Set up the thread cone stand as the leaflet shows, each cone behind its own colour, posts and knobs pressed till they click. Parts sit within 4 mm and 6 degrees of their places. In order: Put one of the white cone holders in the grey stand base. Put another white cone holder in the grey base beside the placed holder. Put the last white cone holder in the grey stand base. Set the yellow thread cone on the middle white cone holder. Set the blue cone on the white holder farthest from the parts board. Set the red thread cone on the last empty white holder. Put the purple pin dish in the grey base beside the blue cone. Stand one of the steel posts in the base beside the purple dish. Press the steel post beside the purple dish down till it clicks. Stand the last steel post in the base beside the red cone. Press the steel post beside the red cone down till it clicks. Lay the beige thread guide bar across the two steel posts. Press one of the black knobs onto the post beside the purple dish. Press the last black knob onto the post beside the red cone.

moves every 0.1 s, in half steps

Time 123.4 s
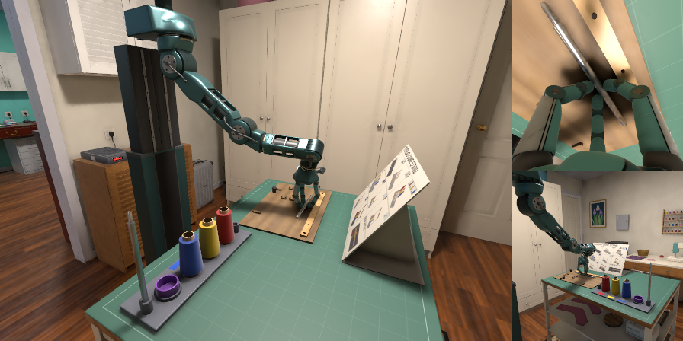C519 R547606466501600499505499400017t500484651i516509652m487508651e487535471

Rt500527482i463479470m534480472
Rt500528482i463479469m533481472
Rt500520487m529483474
Ri463479470m528484475
hold
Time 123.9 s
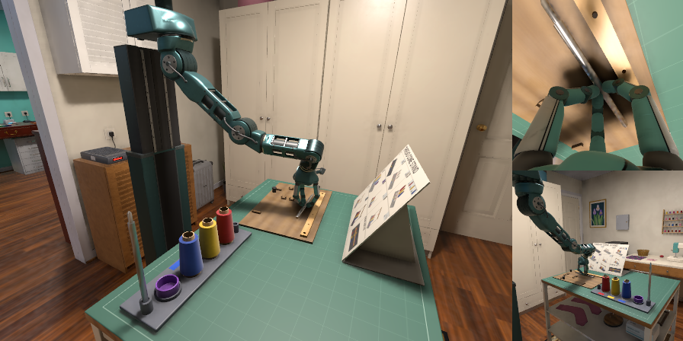C519 R547607466501600499505499400004t500494647i515508651m493504648e487535471

hold
R496500502
R496494502
R498482500502500500500
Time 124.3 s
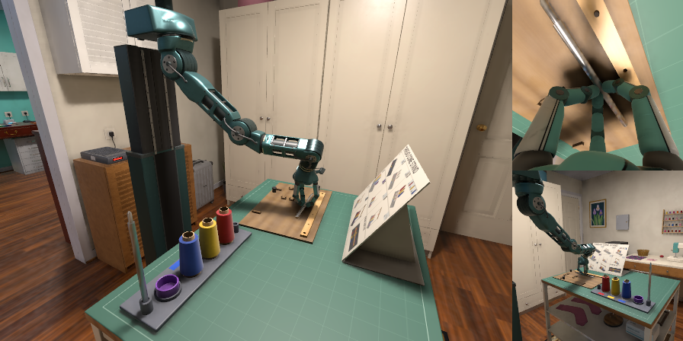C519 R546606466500600500506500400004t500494647i515508651m493504649e486536471

R498470498504502498500
R494466492508506494500
R491468486512510490500
R487472477519516487500
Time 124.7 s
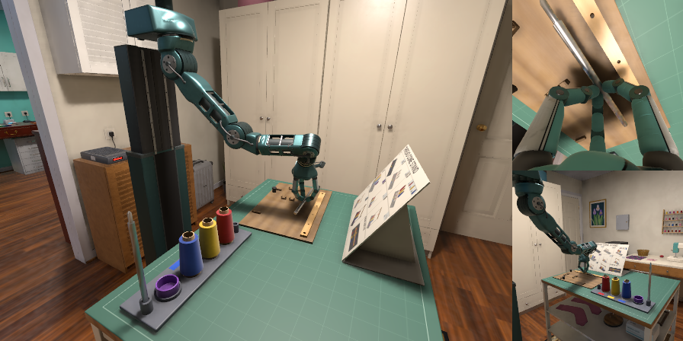C519 R545599465506600506500506400004t500494647i515508651m493504649e483539470

R483474475523518483500
R477474473523518479500
R473472471523520477500
R469474471523520477500
